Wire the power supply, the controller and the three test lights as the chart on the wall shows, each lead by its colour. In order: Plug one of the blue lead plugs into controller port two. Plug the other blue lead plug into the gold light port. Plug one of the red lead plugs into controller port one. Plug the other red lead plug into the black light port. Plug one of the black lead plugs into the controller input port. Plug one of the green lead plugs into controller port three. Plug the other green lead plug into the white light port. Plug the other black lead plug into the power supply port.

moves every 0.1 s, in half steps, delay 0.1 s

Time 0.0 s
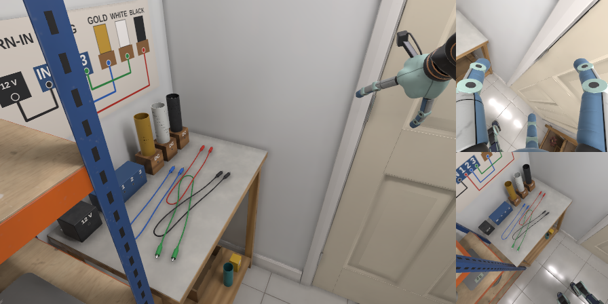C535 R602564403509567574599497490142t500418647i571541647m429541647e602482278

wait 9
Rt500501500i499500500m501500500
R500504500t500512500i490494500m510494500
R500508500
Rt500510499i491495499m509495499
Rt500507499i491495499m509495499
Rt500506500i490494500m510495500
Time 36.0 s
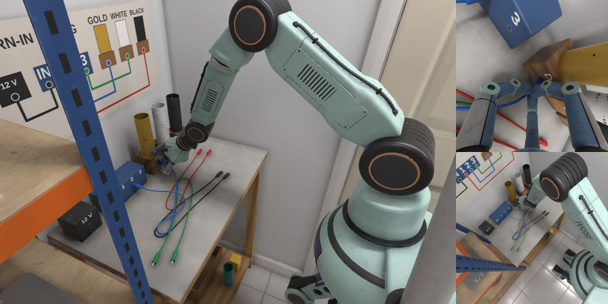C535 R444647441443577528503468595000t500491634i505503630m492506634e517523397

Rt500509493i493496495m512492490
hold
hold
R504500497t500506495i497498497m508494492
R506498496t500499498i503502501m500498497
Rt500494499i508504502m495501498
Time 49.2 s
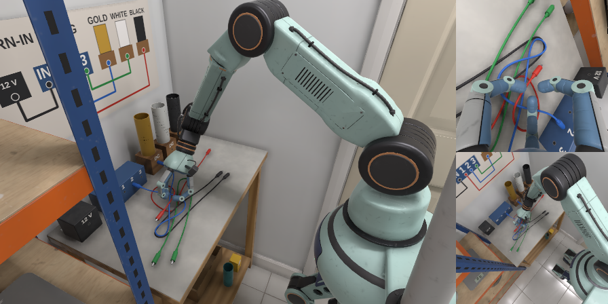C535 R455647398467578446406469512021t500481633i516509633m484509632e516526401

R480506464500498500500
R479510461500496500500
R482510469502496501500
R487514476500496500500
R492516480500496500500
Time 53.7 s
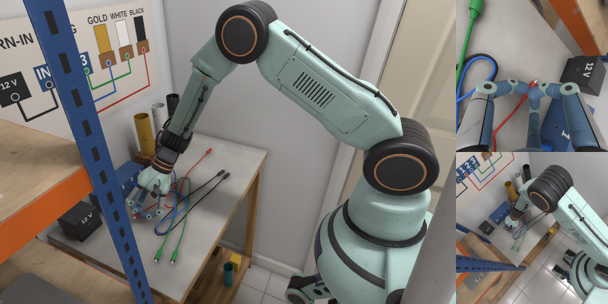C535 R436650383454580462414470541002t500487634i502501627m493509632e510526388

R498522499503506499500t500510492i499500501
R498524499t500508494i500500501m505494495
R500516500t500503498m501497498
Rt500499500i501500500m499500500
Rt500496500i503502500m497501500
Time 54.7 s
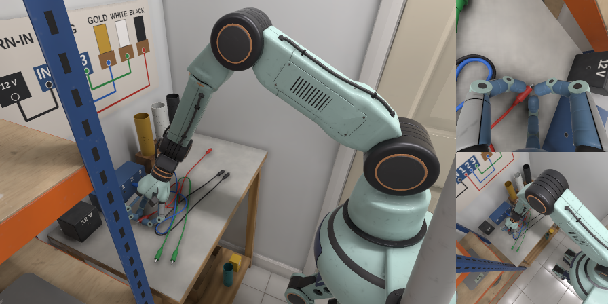C535 R435655383453581465415470544020t500480633i514507631m485511632e508529387

Rm499499500
R500498500t500501500i501501501
R500484500m500499500
R504470502
R516466512
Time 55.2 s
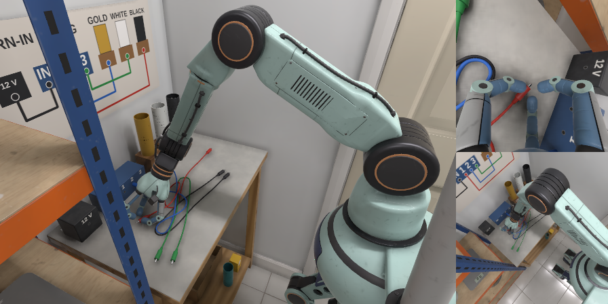C535 R435653383453581465415470544021t500481633i516509632m484510632e508528387

R531472524
R543486530496500505500
R545498531494500508500
R532502522496500505500
R514498511
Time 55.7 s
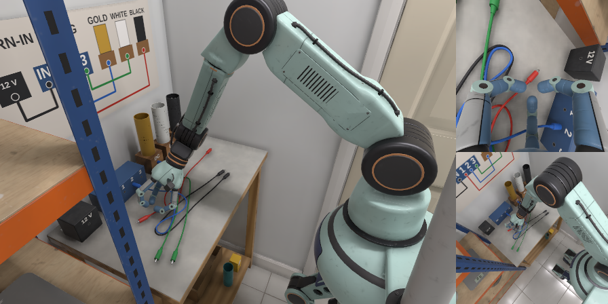C535 R445648390450578462417468545021t500481633i516509632m484509632e515522392

R505498504
hold
R500500500
hold
R499500497
R487504489500504500500
R476510481500506500500
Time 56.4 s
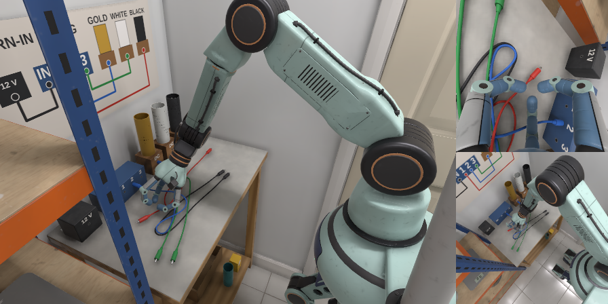C535 R446648391450578462417469545021t500481633i516509632m484509632e515522392

R477518482500508500500
R483522485500508500500
R488524492
R495524497
R498522499
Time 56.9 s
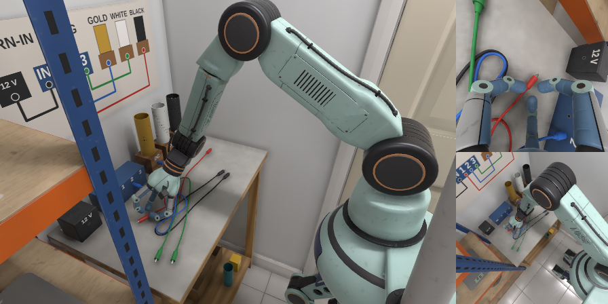C535 R441652387448578465419469550021t500481633i516509632m484509632e511526390

R498518499
hold
R498510499t500505500i496498500m504498500
R498510499501502503500t500504501
Rt500504501i496498500m504497500
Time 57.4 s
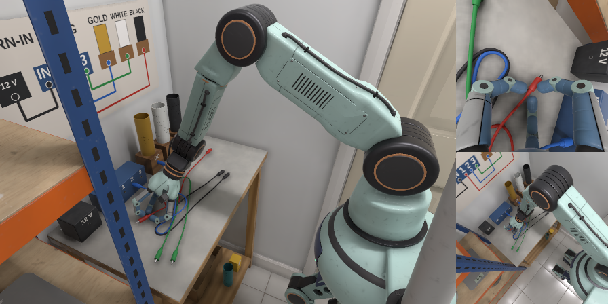C535 R441655386449578465419470550019t500483632i515509632m485509632e510528391

Rt500504501i496498500m503497500
Ri496498500m503497500
Rt500504500i496497500m504497500
Rt500499500i496497500m499500500
Rt500504498i495497497m505496497
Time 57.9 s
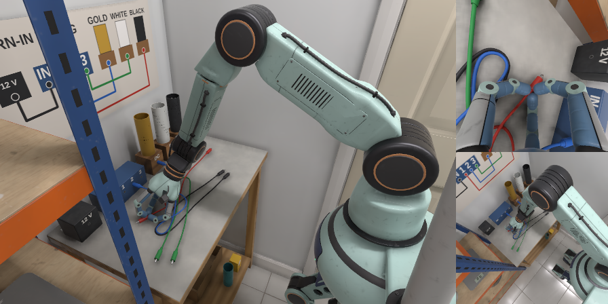C535 R441655386448578466420469551007t500489633i510506633m490507633e510528390

R497506501
R498498499
R498488499t500505497i495497497m505496496
R500476500i495497497m506496495
R502470501t500505497m506495495
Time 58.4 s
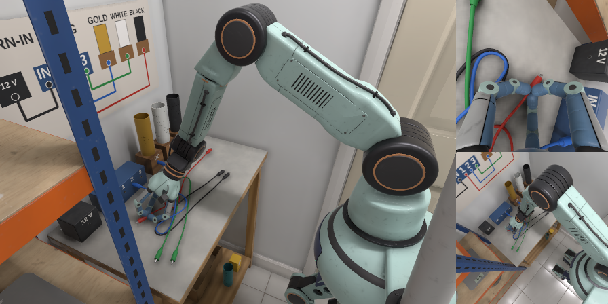C535 R440654386447578466420468551002t500490633i506503630m492506633e511526390

R500472500t500506496i496498497m507495494
R500480500i495497497m508494494
Rt500507495i495497496m508494493
R500498500i494496496m509493493
hold
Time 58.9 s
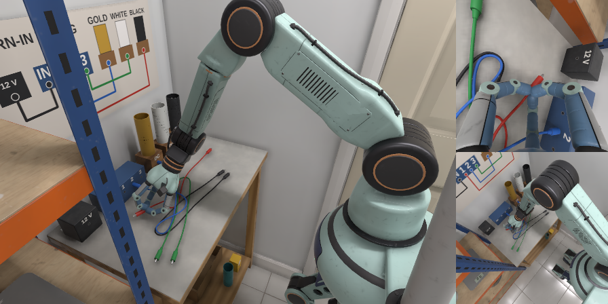C535 R440648387447578466420468551001t500490633i505503630m492506633e513523389

hold
R500498500498506504500t500508495m510493492
R500496500495514506500
R502490501492520512500
R501486503492526516500
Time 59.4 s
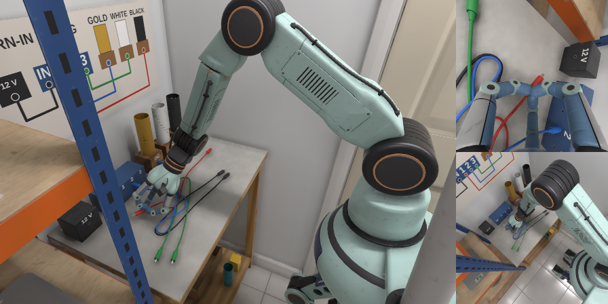C535 R440648387444576467423467555001t500491633i505503630m492506633e513522389

R500480504494530517500
R499476506495532515500t500508494i493496495
R500476509495534515500
R498478513496534513500
R496484513497536510500t500509494m511492491
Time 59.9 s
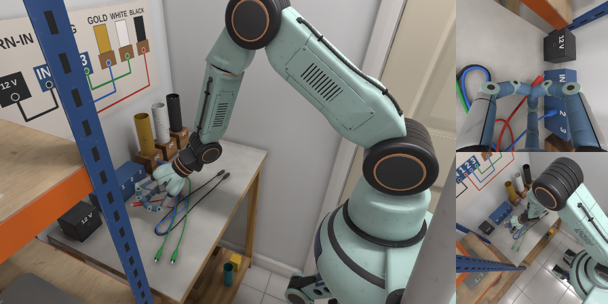C535 R440641389425564484450461578001t500491633i505503630m492506633e515518386

R496492513499536506500
R496502513501536503500t500510493i491495493m512491489
R494510513501538498500t500511492i490494492m514490488
R494518513499538493500i489493491m514490487
R494522513498536490500t500512491
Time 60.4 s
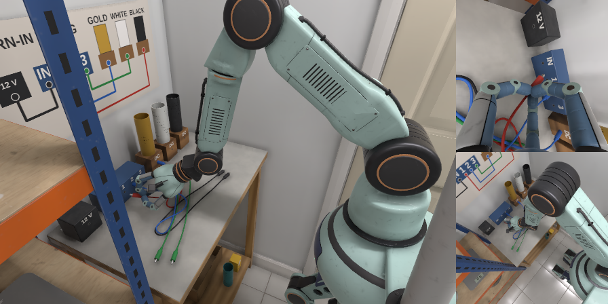C535 R438641393421561507477460589001t500491633i505503630m492506633e513518381

R492522512497536488500
R491522509496534485500
R491516505495530487500
R494510504495524488500
R495506502495518491500
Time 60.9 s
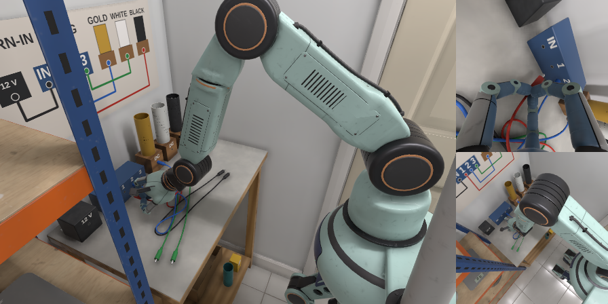C535 R437646396435570528502465593001t500491633i505503630m492506633e509520374

R496504503498512495500t500509494i493496495m511492491
R498502499499506497500
R498500499499504497500
Ri493495495
hold
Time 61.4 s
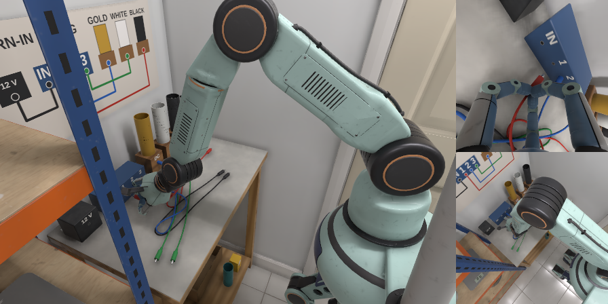C535 R436648397442574533510467594001t500491633i505503630m492506633e508520372

hold
R489500508
R478498514
R471498515501498503500
R473498514
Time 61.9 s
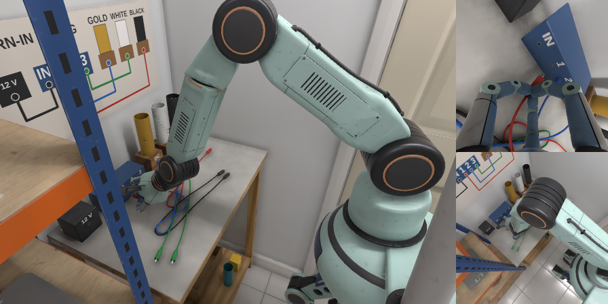C535 R434647398442574533510467594001t500491633i505503630m492506633e508521372

R480500510500498500500
R486500506
R488500505
R488500505
R486498506
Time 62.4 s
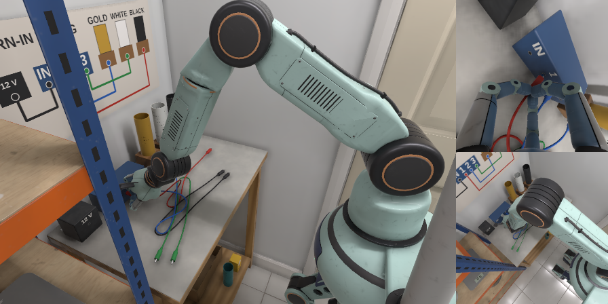C535 R428648401441574532509466594001t500491633i505503630m492506633e507523374

R482498509t500510493i491495494m512491490
R481498511t500511492i490494492m514491488
R480498510t500512491i489494491m515491487
hold
hold
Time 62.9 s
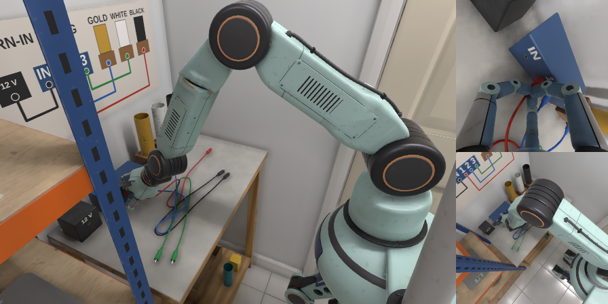C535 R426647402441574532509467594001t500490633i504503630m491505633e506524374

R494500504
R499500502
R503500499
R504500500
Rt500511492i491494493m514492488
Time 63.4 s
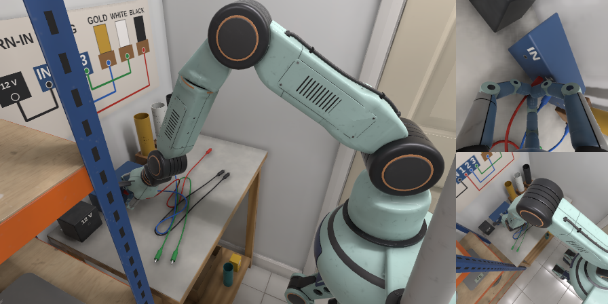C535 R426647402441574532509466594001t500491633i504503630m491506634e506524374

R503500499t500509494i493496495m511492491
Rt500510493i492495494m513492490
Rt500511492i490494492m514491488
R503500499t500512491m514490487
R505498498t500508493i494496494m510493490
R506498496t500500497i502501499m502498495
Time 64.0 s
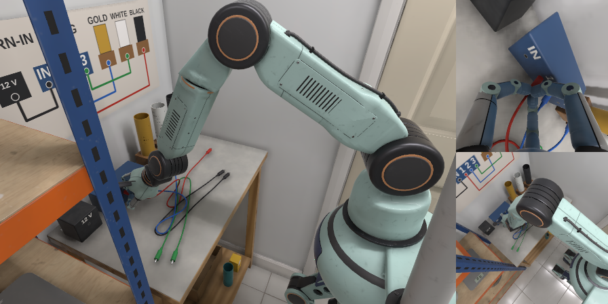C535 R427647402441574532509466594000t500491634i504503631m492506634e506524374

R506498496t500494499i508504502m495501498
Rt500493500i508504503
Rm494502501
Ri503502501m497501501
R500500500500502500500t500497500i504502500m497502501
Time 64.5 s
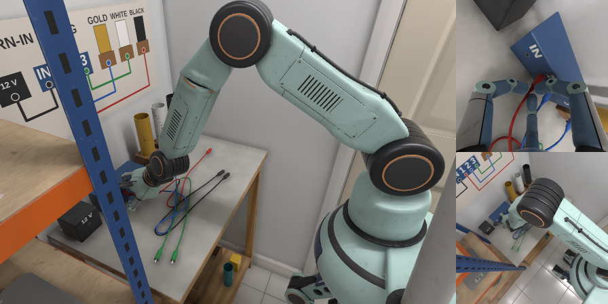C535 R428647401441574532509466594013t500485633i512507633m487507632e507523374

R503494499501508503500
R509486500504514506500
R518482504507522508500
R526480510506528510500
R536480522506530510500
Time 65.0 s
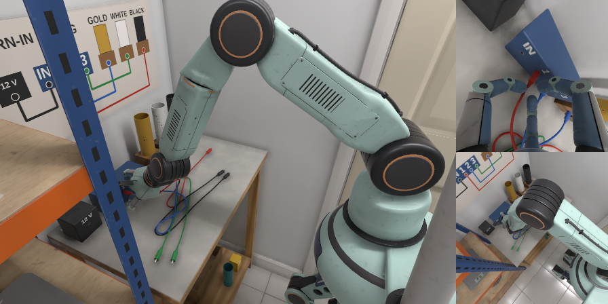C535 R430644402442571540520465591020t500482633i516509633m485509633e507522371

R541482535509534509500
R545486544510536507500
R552490554508536506500
R556494563507536504500
R558498568505536503500
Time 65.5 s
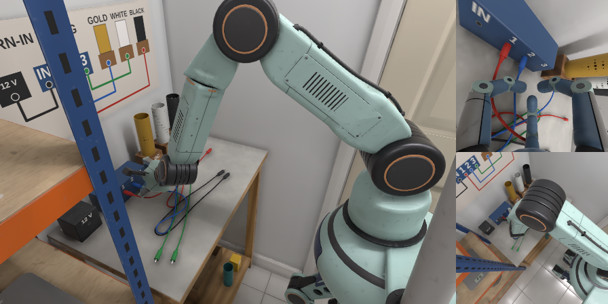C535 R442640413453563562550462578020t500482633i516509633m485509633e508520370

R562502575504536502500
R562504579503536499500
R559504580499538497500
R556506576495538497500
R554510573492536498500
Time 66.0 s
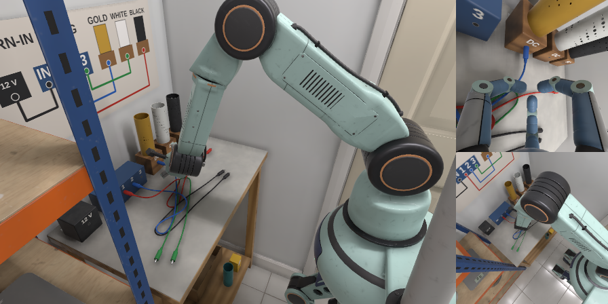C535 R459640434476561575573460555020t500482633i516509633m485509633e510521378

R549512568492534498500
R544512564489534499500
R537512556487534500500
R530514548485534499500
R525516539485532499500
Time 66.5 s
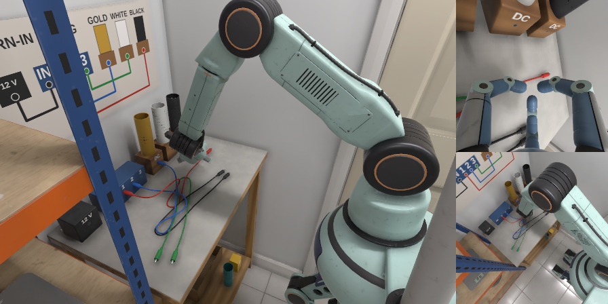C535 R474643453504570572589464530020t500482633i516509633m485509633e512524390

R516514526486528502500
R508512515488524503500
R503508508492516503500
R502504505495512502500
R502502501
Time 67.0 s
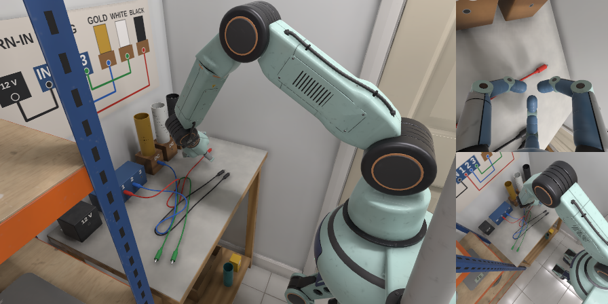C535 R477647458517577561594468513020t500482633i516509633m485509633e512527394

R500502500498502499500
hold
hold
hold
R506502521500502500500
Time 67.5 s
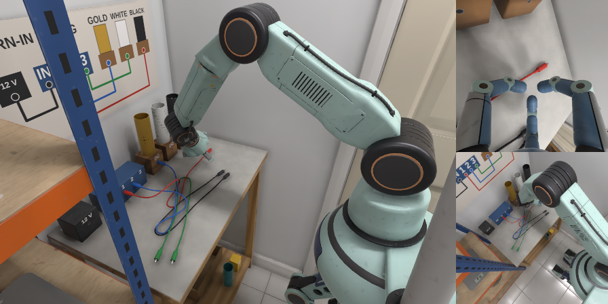C535 R478647458519578560594468512020t500482633i516509633m485509633e512528394

R509506540
R510510543
R508510533502500501500
R506514525502502501500
R506518521
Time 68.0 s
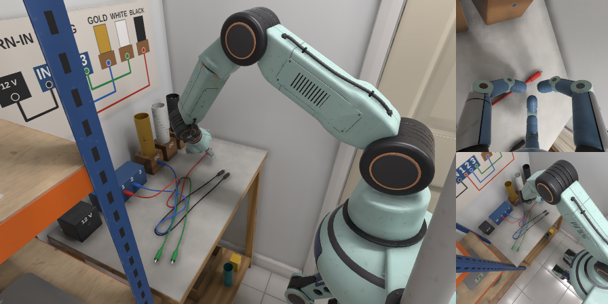C535 R480649466519578560594468511020t500482633i516509633m485509633e512530399

R504520515
R501522512
R501522507
R501518503
R500512500
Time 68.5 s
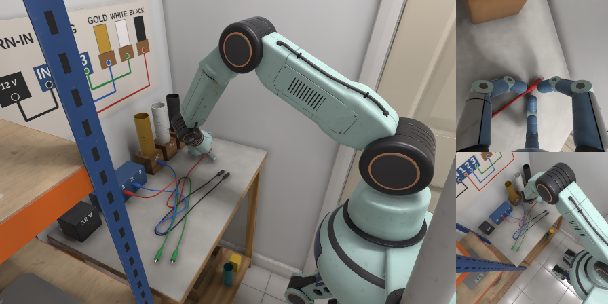C535 R481655470520578560594468510020t500482633i516509633m485509633e511535402

hold
R502508501t500505501i495498500m503496500
hold
Rt500505500i495498500m503496500
Rt500505500i496497500m503496500
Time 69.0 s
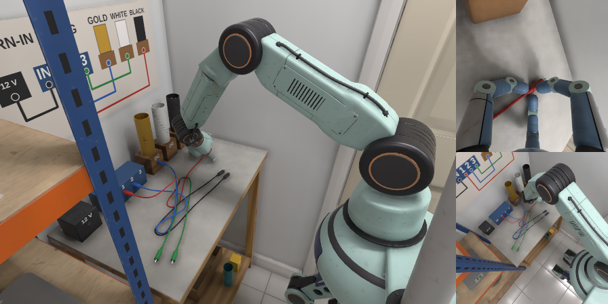C535 R480655470520578560595469510011t500487633i512507633m489508632e511536402

Rt500504500i496497500m503497500
Rt500504500i496497500m503497500
Rt500502498i496498497m502497498
Rt500504497i494496496m505496496
R502502501i493496496
R500492500t500505497i493496497m506495496
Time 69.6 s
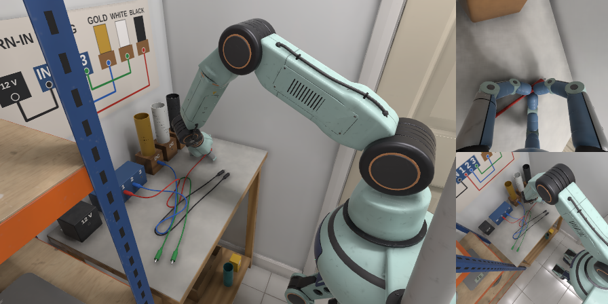C535 R481655470520578560594468510005t500490633i509505632m491507633e511536402

R500480500t500506496i494496496m507495495
R500470500i495497496m508495494
R502470501t500507496i495497497m508494494
R502476501t500507495i494497496m509494493
R500486500i494496496m509493493
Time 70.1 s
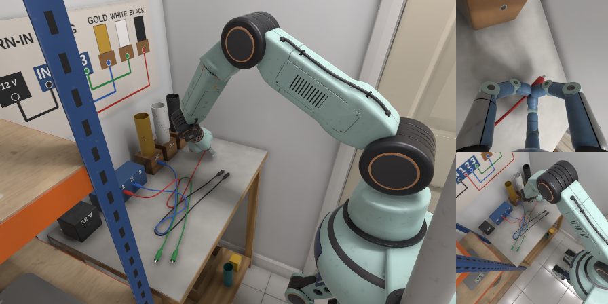C535 R481650470520578560594469510001t500491633i505503630m491506633e513532401

Rt500508494i493496495m510493492
hold
hold
R500498500504494500500
R500496500507486499500
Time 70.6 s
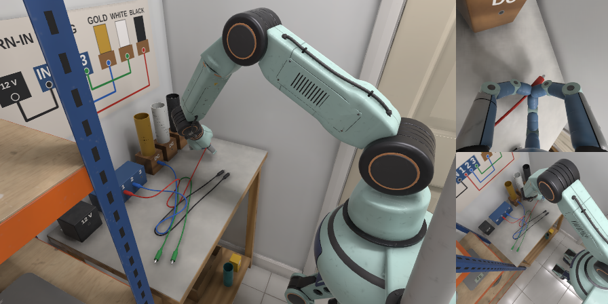C535 R481648470520577560594468510001t500491633i505503630m492507633e514530400

R502494501511478496500
R502490501512474497500
R499486502514470498500
R498484504516468499500
R498484504513468500500
